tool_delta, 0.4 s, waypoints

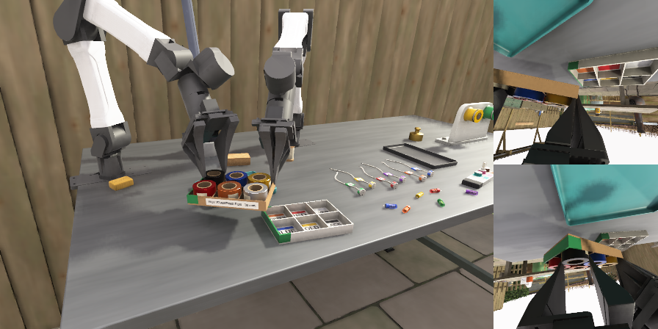R -65 245 586, 37 72 -59, 85 0 53, 44. L 61 253 569, -14 72 -68, 97 -4 -24, 1. Camera 335, 1 37 93, 100 -2 0

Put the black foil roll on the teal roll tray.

R489499486498495502490 L500501500500500500499
